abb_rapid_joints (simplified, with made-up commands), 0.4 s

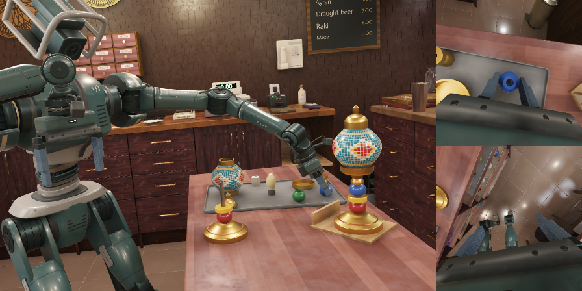R joints 99 51 -82 114 -79 101 -115, 402 -200 249, 0 0 -100, 0 -100 0, 110. L joints 83 51 -111 52 -98 46 47, 605 545 24, 36 27 -89, 60 -80 -1, 41. Torso joints 386. Base. Camera 1161 -618 430, -64 75 -18, 77 64 -8
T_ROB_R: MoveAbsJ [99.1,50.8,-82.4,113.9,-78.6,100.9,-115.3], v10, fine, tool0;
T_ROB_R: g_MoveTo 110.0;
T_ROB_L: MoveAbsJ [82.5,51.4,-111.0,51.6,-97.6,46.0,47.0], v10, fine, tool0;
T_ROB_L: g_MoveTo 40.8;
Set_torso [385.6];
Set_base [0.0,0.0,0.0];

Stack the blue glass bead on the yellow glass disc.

T_ROB_R: MoveAbsJ [99.1,50.9,-82.4,114.0,-78.7,100.9,-115.3], v10, fine, tool0;
T_ROB_L: MoveAbsJ [87.9,53.6,-114.5,58.9,-99.6,48.4,51.9], v80, fine, tool0;
T_ROB_L: g_MoveTo 35.3;
Set_base [0.0,-0.1,0.0];
